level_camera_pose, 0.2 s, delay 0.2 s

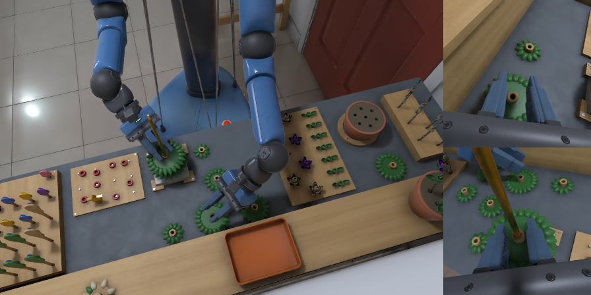R -174 781 367, 57 60 -56, -70 0 -71, 28. L -42 824 212, -67 60 -43, -54 0 84, 28. Base. Camera 883, -2 90 44, 100 2 0
R457695342557560444430500429028 L489706303433560457446500584028 B500500500

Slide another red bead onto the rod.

R441693346556560443429500430028
